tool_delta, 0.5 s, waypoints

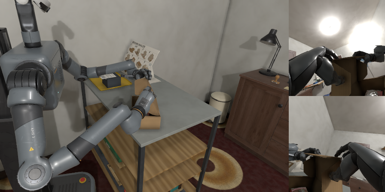R 38 440 844, 25 40 88, 41 -87 28, 34, tips 16 12 123, 27 81 125, 6 44 69, -13 41 61. L 26 448 1042, 32 38 -87, -37 89 26, 60, tips 16 -10 124, 27 -89 125, 6 -85 125, -13 -40 65. Base. Camera 1447, 2 46 89, 100 -5 0

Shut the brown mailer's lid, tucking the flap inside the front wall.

R521458504484487468507t501496500i500505500m500500506r500499505 L516539504513490532507t501507500i500503501m500497500r500500501 B500500500
